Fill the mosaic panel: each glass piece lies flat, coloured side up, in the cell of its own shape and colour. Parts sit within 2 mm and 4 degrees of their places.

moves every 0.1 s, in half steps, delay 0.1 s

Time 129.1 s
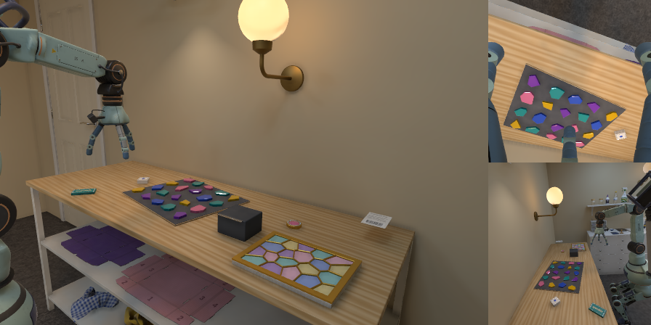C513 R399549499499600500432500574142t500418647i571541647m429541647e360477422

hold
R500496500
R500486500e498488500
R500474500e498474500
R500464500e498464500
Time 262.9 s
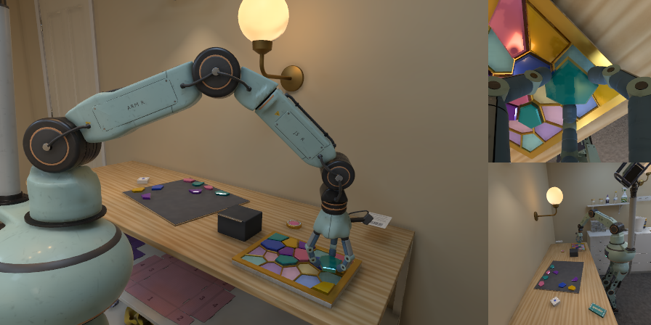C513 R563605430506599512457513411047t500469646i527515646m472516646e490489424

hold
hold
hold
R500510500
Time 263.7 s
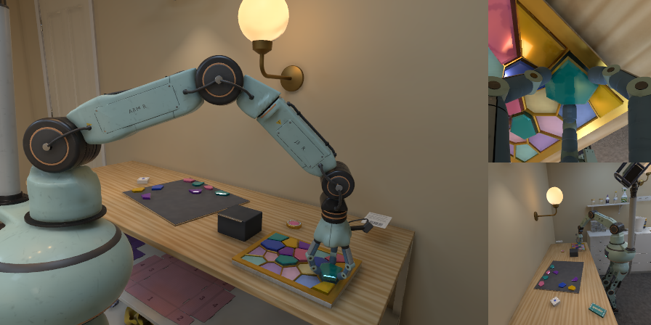C513 R564611429506599511458513410047t500469646i527515646m472516646e492493423

hold
hold
R500502500t500506498i493496498m508495497
R500502500502500498500t500502499i497499499m503498499
R500502500t500499500i501501500m499501500
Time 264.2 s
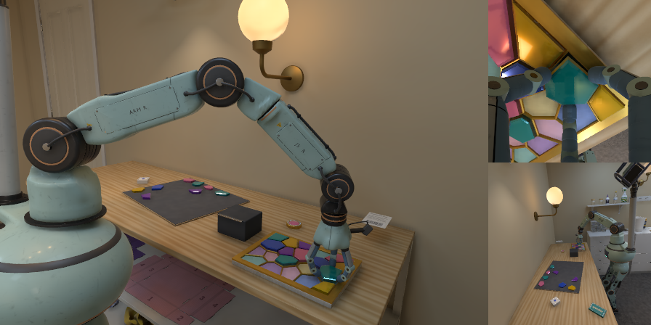C513 R564611429507599512458514410048t500469646i527516646m472516646e492494423

Rt500497500i503502500m497502500
R500494500t500495500i504502500m496503500
R500484500t500490500i509505500m492504500
R498464500i507504500m494503500
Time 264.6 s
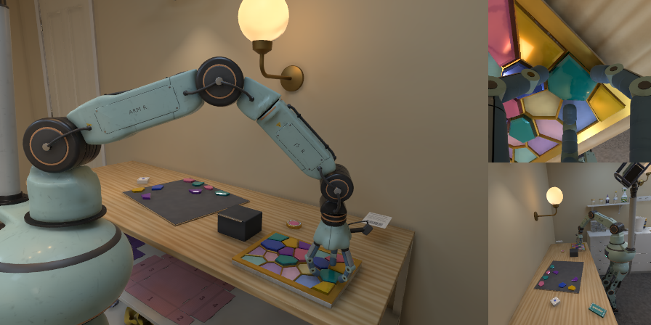C513 R564610429507599512458514410058t500463646i532518647m467519646e492493423

R495444503
R478428521498496500500
R455422543498490500500
R430446568498484500500
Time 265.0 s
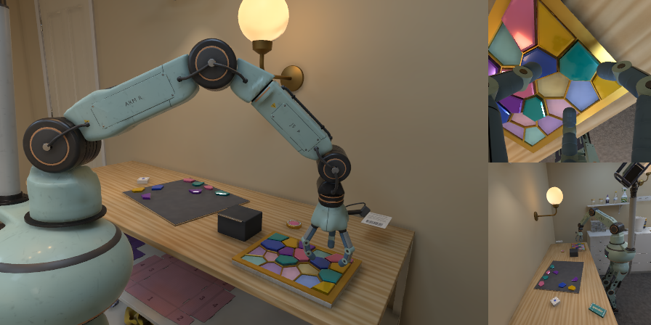C513 R561598432508599512461514409068t500458646i536521646m464521646e488485424

R414478584498480500500
R409496591498476500500
R409500591498476500500
R407500590498474502500
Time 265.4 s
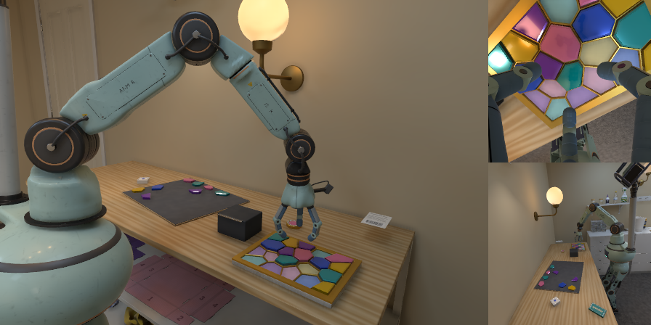C513 R539593453507599511478512403068t500458646i536521646m464521646e475468437

R405500590498474502500
R407500590500474500500
R407500588500476500500
R407500588498476502500
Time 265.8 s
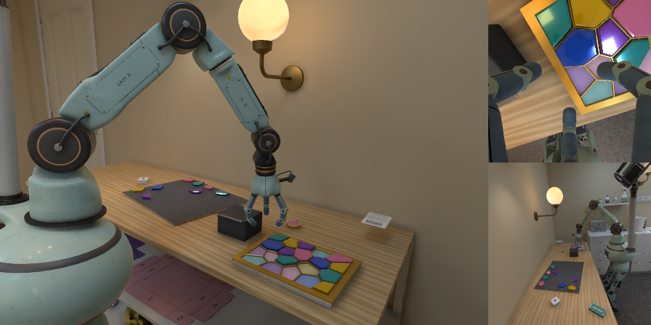C513 R521592470506599511495511401068t500458646i536521646m464521646e467463445

R409500589498474502500
R409500589498474500500
R407500590498476500500
R405500590498476502500
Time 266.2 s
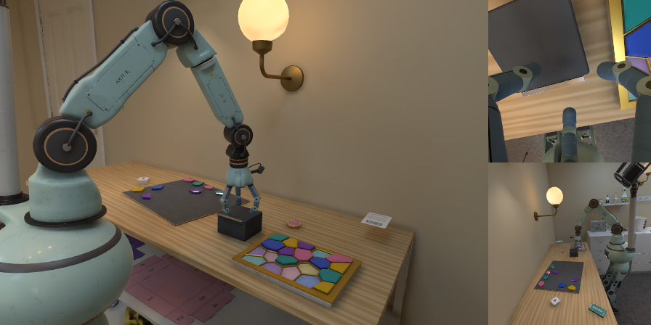C513 R500592490504599509514509401068t500458646i536521646m464521646e457459455

R409498589498474502500
R409498589498474502500
R409500589498476502500
R407500588498476502500
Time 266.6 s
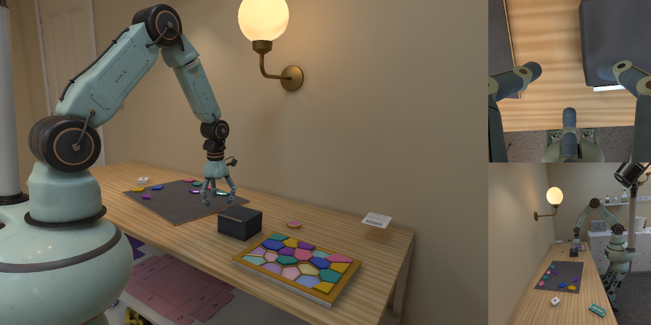C513 R477592512502600507535506406068t500458646i536521646m464521646e444458469

R407500590498474500500
R407500590498474500500
R407500590498476502500
R409500589498476502500
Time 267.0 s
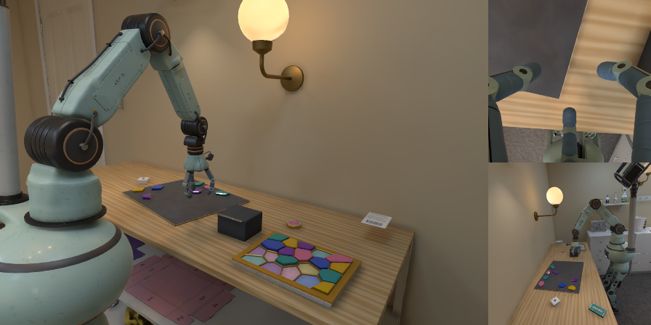C513 R459592530502600505551503414068t500458646i536521646m464521646e436460477

R407500590498474502500
R407498590498476502500
R407498590498476502500
R407500588498478502500
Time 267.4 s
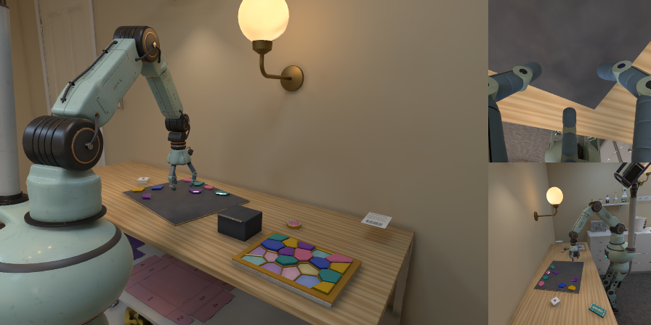C513 R435592552500600502568501426068t500458646i536521646m464521646e423468489

R407500588498480502500
R409500589498486502500
R412502585500492502500
R424504573
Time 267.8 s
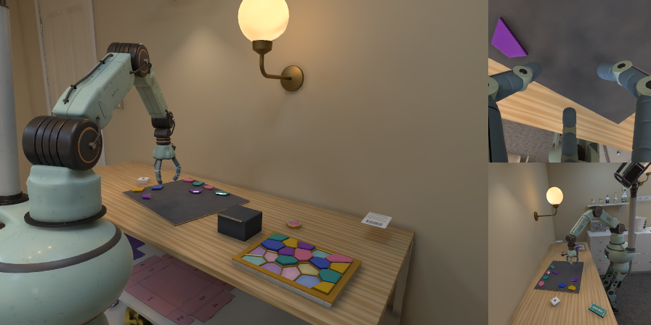C513 R418592569500600499575500434068t500458646i536521646m464521646e415476497

R442506558
R461508538
R476508523
R490506511
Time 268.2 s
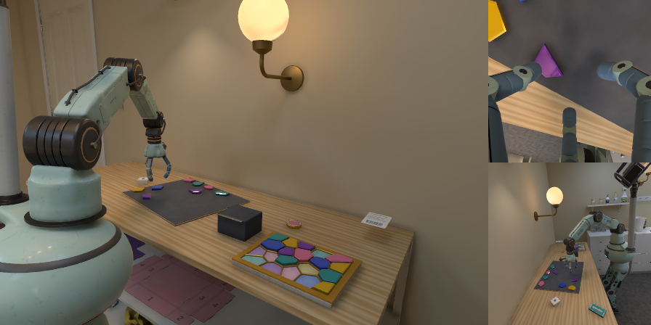C513 R406593580499600500575500434068t500458646i536521646m464521646e408487504

hold
hold
hold
B500502500
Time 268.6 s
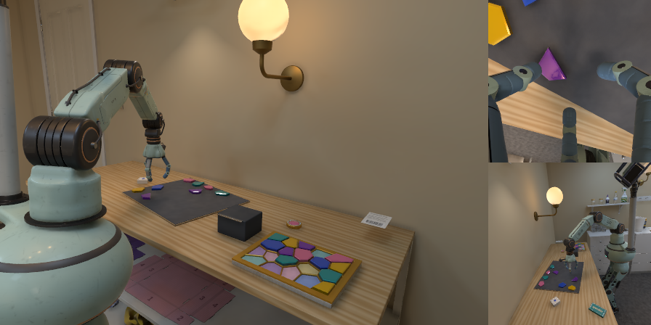C513 R405594581499600500575501434068t500458646i536521646m464521646e407488505

B500507500
B500514500
B500521500
B500526500
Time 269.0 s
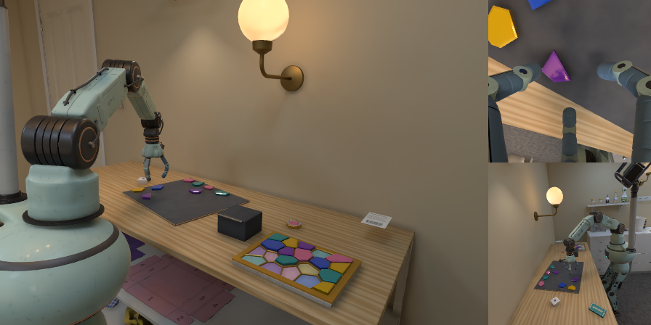C513 R401594584499600500575501434068t500458646i536521646m464521646e403488508

B501530500
B501532500
B500533500
B500532500
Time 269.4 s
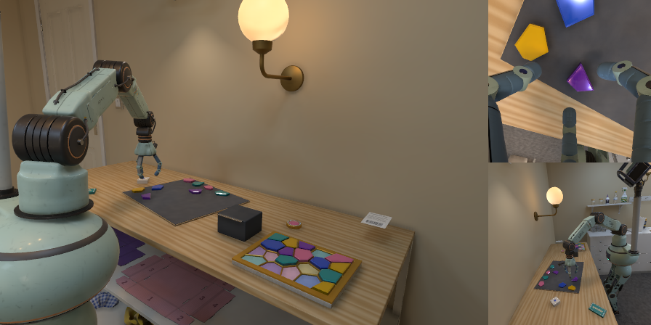C513 R391594591499600500575501434068t500458646i536521646m464521646e395488514

B500529500
B501525500
B501519499
B500512500
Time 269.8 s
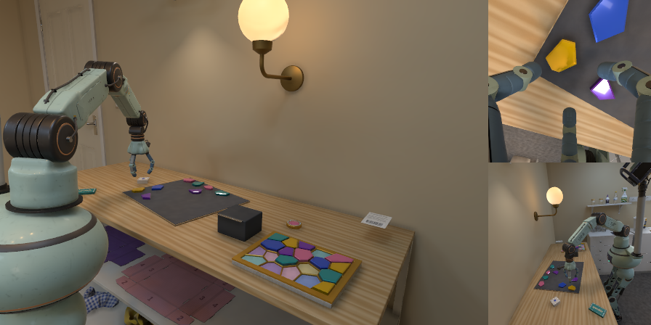C513 R381594599499600500575501434068t500458646i536521646m464521646e384488522

B500505500
hold
R502498498
hold
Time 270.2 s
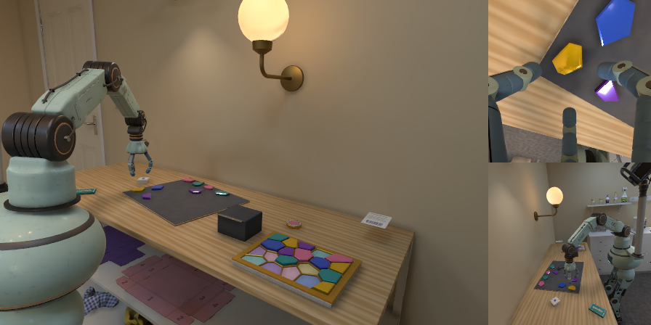C513 R380594600499600500575501434068t500458646i536521646m464521646e381488524

hold
R498518500
R498538498
R498554498
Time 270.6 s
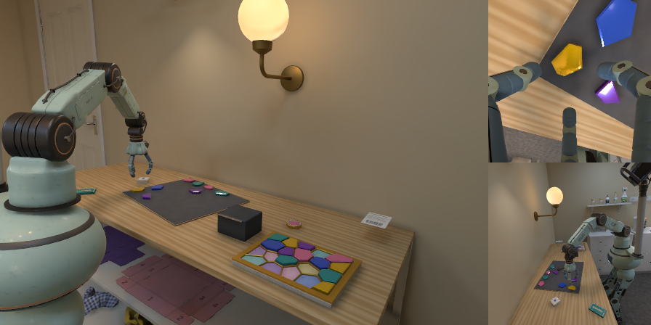C513 R380597600499600500575501434068t500458646i536521646m464521646e382489524

R498560500500498498500
R498548500
R500530500
R500514500
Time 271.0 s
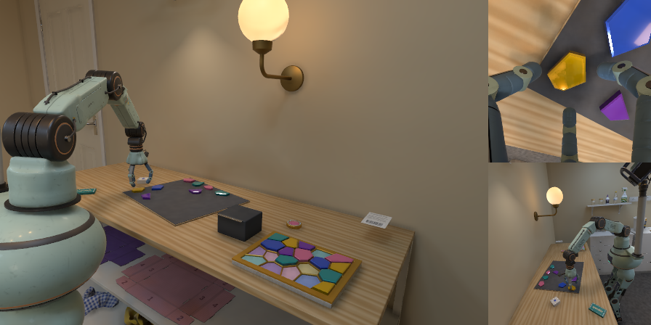C513 R379608599500600500576500435068t500458646i536521646m464521646e381496527

hold
hold
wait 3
R502500498
hold
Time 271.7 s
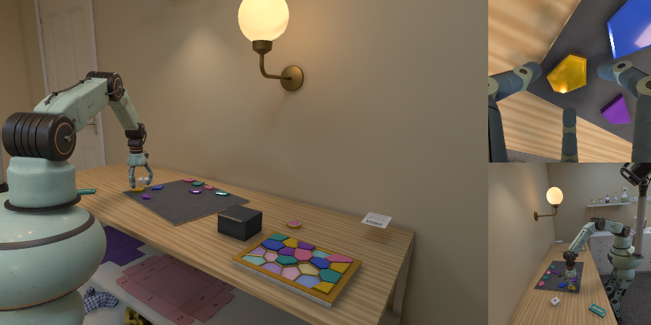C513 R379609599500600500576500435068t500458646i536521646m464521646e381497527

hold
hold
R500514500498500502500t500504500i496498500m504498500
R500528498
R500532498t500504500i496498500
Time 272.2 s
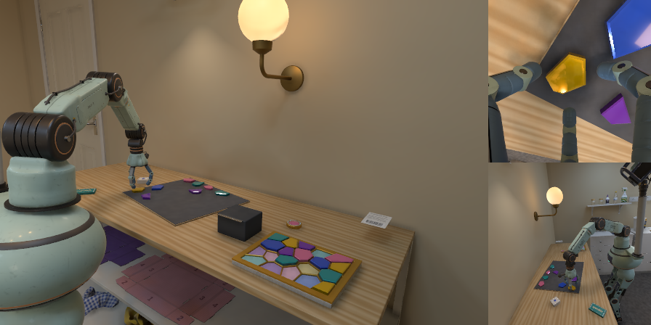C513 R379610599499600500576500435067t500458646i536521646m464521646e381497528

R500528498t500504500i496498500m504498500
R500516500t500504500i496498500m504498500
Rt500504500i496498500m504498500
Rt500504500i496497500m504498500
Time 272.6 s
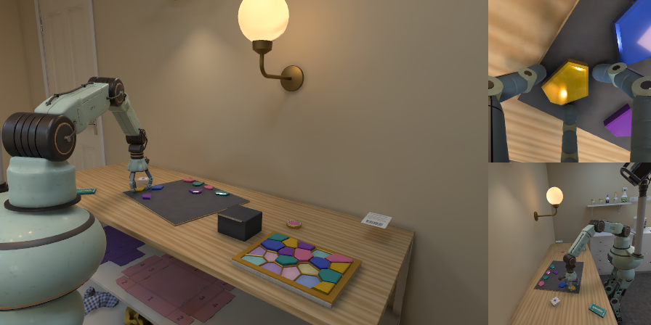C513 R379615599499600499576500435057t500463646i531518646m469518646e381501529

Rt500504500i496497500m504498500
Rt500504500i496498500m504498500
Rt500504500i496498500m503498500
Rt500504500i496498500m504498500
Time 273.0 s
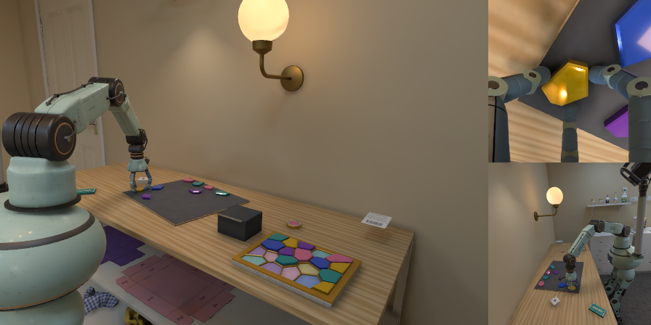C513 R379615599499600499576500435046t500469646i527515647m473516646e381501529

Rt500501500i498499499m502499499
Rt500504499i494496498m506496498
Rt500507498i490494496m510494496
Rt500508497i489494496m511493496
Rm510494496
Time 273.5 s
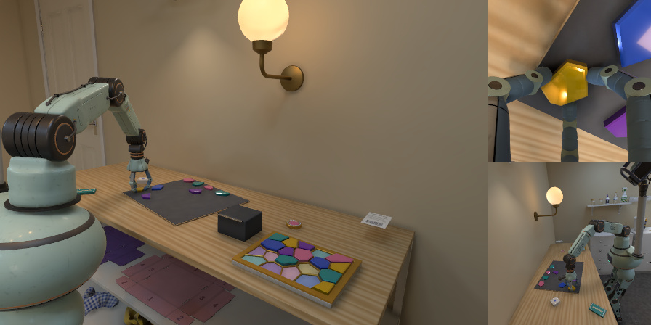C513 R379615599499600499576500435043t500470646i525514646m475515646e381501529

R500496500
R500478500
R502456498m509494497
R514432486
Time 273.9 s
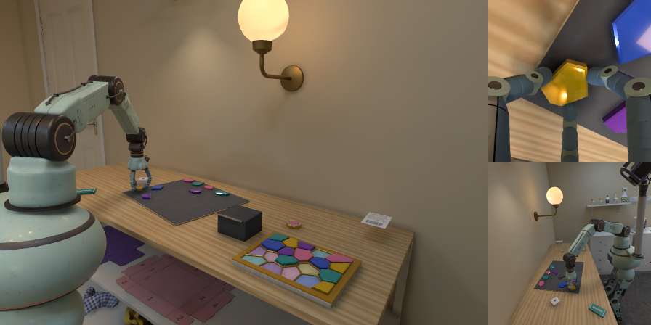C513 R380611599499600499576500435042t500470646i525514646m475515646e382498528

R531418469500504500500
R557432446500512500500
R578460427500518498500
R588484417500522498500
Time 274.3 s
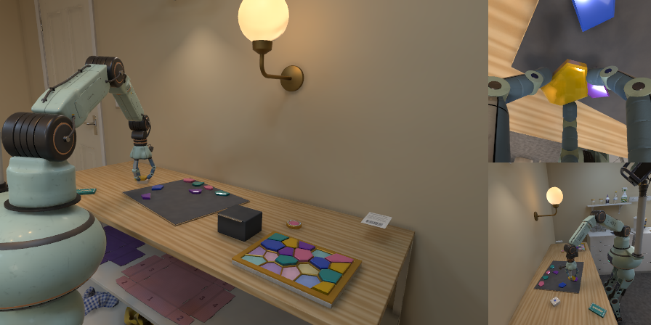C513 R389597590499600500572501430042t500470646i524514646m475515646e385484522

R593494412502526498500
R593498412502528498500
R593500413500528498500
R590500415500528498500
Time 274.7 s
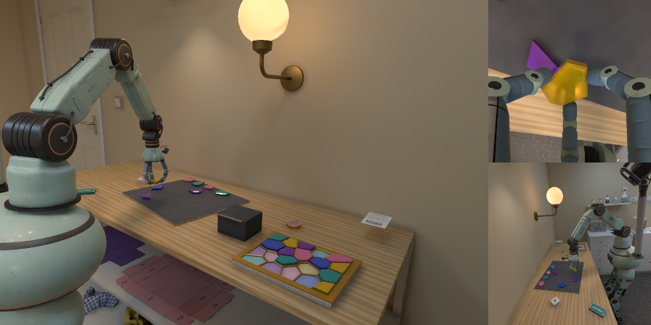C513 R409596571501600502557502418042t500470646i524514646m475515646e396471511

R591500413500528498500i491494497m509493497
R591500413500526498500
R591500413502528498500
R590500415502528498500
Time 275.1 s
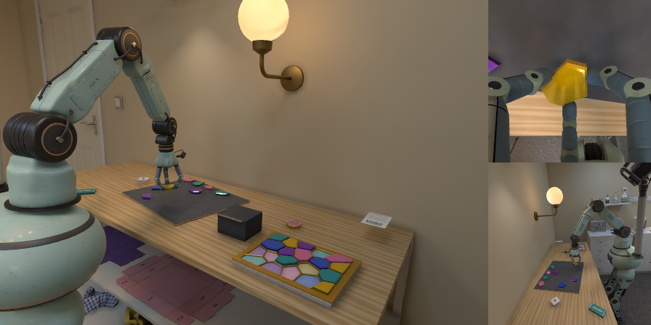C513 R430596552502600504538503408042t500470646i524514646m475514646e407465502

R591500413500528498500
R591500413500528498500
R593500413502528498500
R593500413502526498500
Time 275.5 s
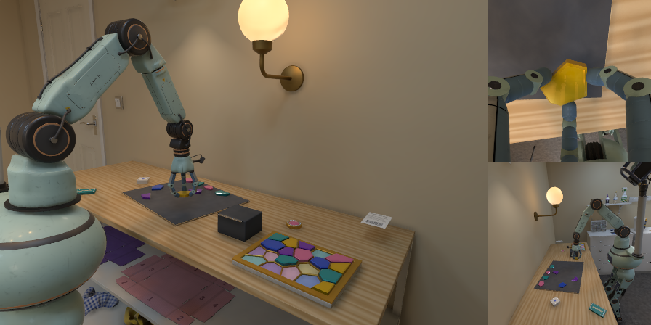C513 R450596533503600505517504402042t500470646i524514646m475514646e417461492

R593498413502528498500
R590498415502528498500
R590500415502526498500
R590500415502526498500i492493496
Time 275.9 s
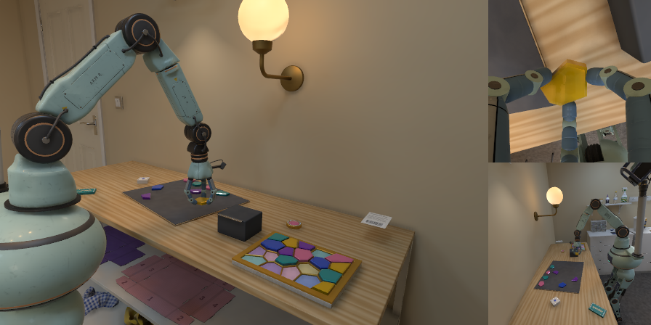C513 R470596513505600507496507400042t500470646i524514646m475514646e428460482

R593500413502528498500
R593500412502530498500
R591500413504528499500
R593498413504528499500
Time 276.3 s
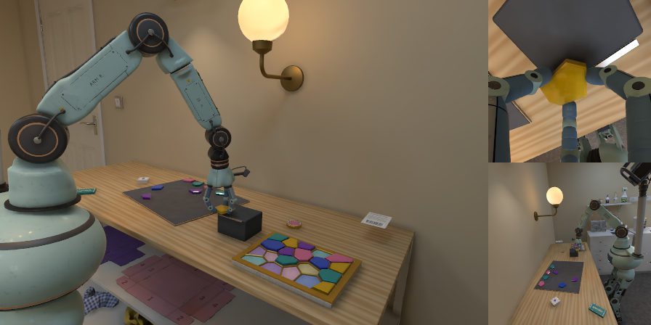C513 R491596494507599508474510404042t500469646i525513646m475514646e438463471

R590500415502528500500
R590500415502526500500
R590500415504526499500
R590498415504528499500
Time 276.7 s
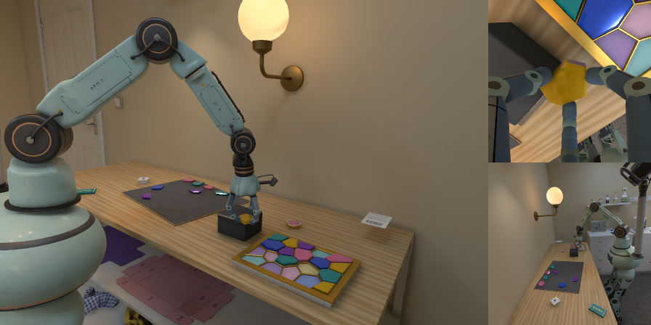C513 R511596475508599510455512412042t500469646i525513646m475514646e448468460

R591498413504528499500
R591500413504528499500
R590502415504526501500t500509497i492495497m508493496
R588510417502522500500
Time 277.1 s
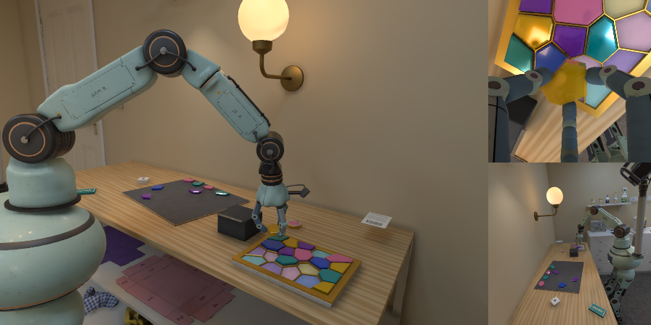C513 R532596456510599512437515424042t500469646i525513646m475514646e457477448

R584518420502516498500
R567530438502510498500
R547538457500506498500
R528536476
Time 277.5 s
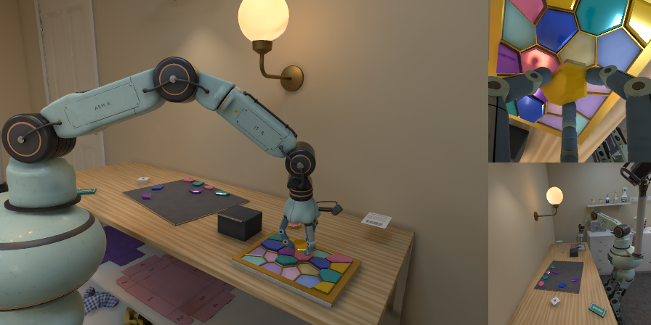C513 R549602440511599512429516432042t500469646i525513646m475514646e467496437

R511526492
R502512498
R500504500
hold
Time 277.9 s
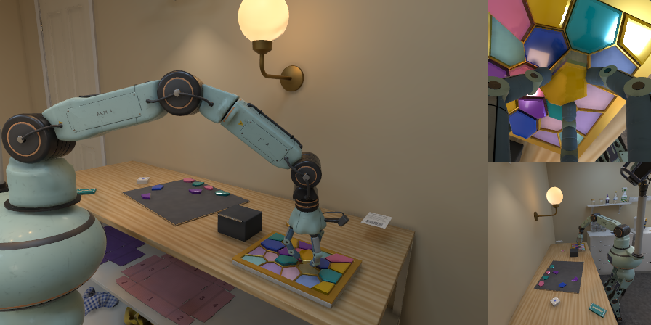C513 R551606438511599512429517432042t500469646i525513646m475514646e468500436

hold
R498510500
R498522500
R500526500
R500520500
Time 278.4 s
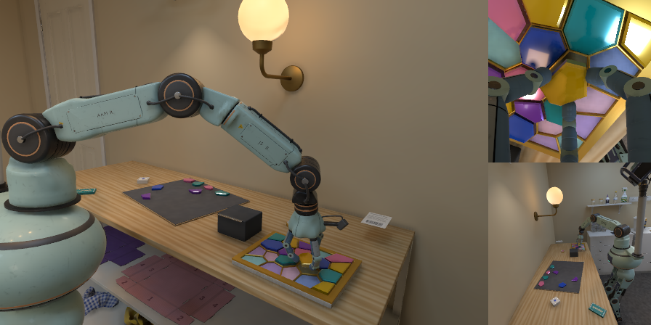C513 R550609438511599512429516432042t500469646i525513646m475514646e469501436

R500512500
hold
hold
hold
R500502500502502500500t500504499i496497499m504497499
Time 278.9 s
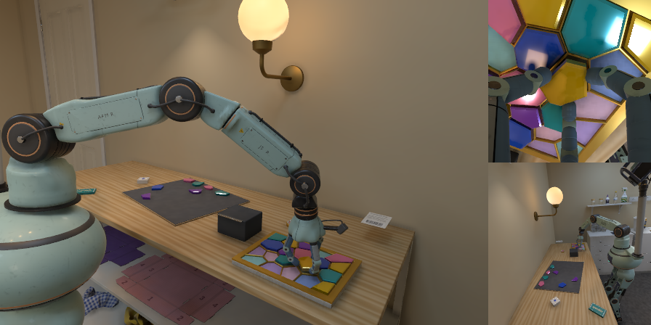C513 R551611438512599512429517432042t500469646i525513646m475514646e469503436

Rt500499500i499500500m501500500
R500502498t500498500i502501500m498501500
Rt500496500i504502500m496502500
R498494500t500490500i511506500m490506500
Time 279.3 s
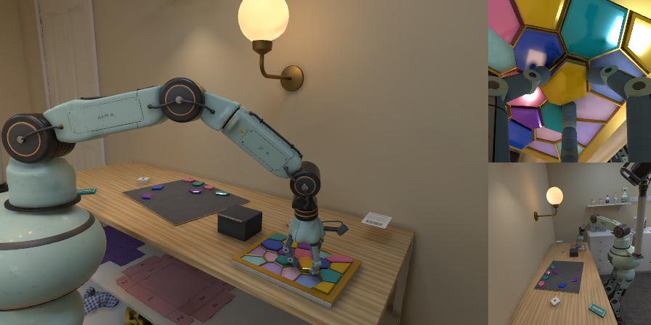C513 R551612438511599513428517432046t500467646i526514646m473515646e470504436

R498482500t500486500i515509500m486508500
R500464500t500489500i512508500
R497448504500498500500
R483430520500494500500
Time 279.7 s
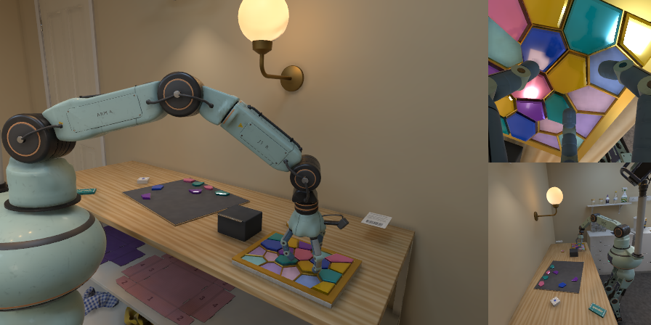C513 R550606438512599513428517432074t500454646i539522646m461522646e469501436

R463422541500488500500
R441444568500478498500
R425476587500470498500
R418496592498464498500
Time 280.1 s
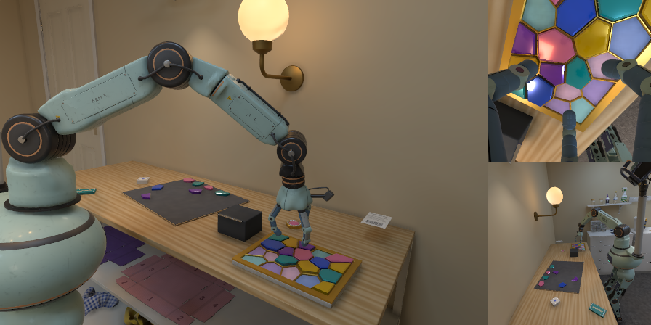C513 R541593449512598514438518424077t500453646i541523646m459523646e462484441

R418500594498460498500
R418500594500460500500
R418500594500460500500
R416500596498460498500
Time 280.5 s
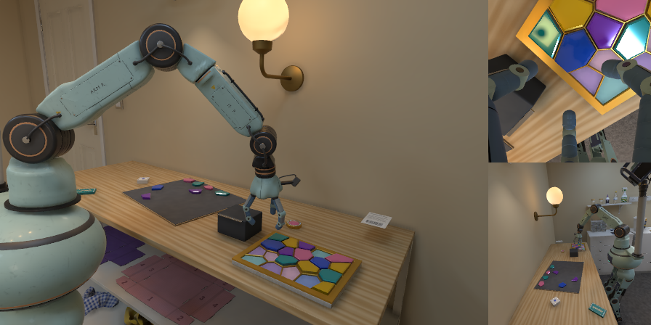C513 R522593470509598516463518409077t500453646i541523646m459523646e454473451

R418500594498460498500
R418500596500460500500
R418500596500460500500
R418500594498460498500
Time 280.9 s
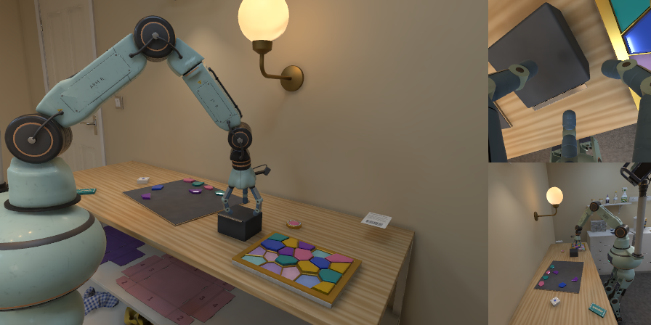C513 R504593491506598517493517402077t500453646i541523646m459523646e445466463

R418500594498460498500
R420500593498460498500
R420500593498460498500
R418502594496462499500
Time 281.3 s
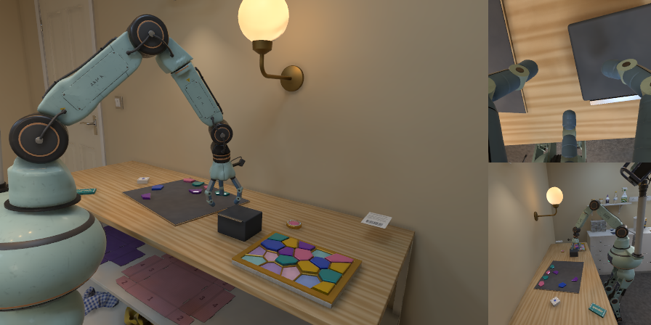C513 R486593512503599516524515404078t500453646i541523646m459523646e437463474

R418500596496460499500
R418500596498460498500
R418500594498460498500
R418500594496460497500
